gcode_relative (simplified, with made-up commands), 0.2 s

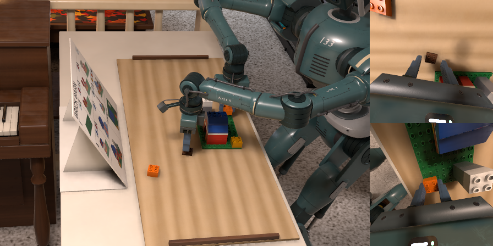R 355 -77 47, 1 0 -100, 96 -29 1, 30. L 565 58 52, -1 0 -100, -48 -88 0, 48. Base. Camera 1249 1351 1189, -37 -72 -59, -91 40 9

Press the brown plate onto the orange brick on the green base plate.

T1 G91 G1 X-0.6 Y0.9 Z-0.9 A0.0 B0.0 C0.0 S0.0
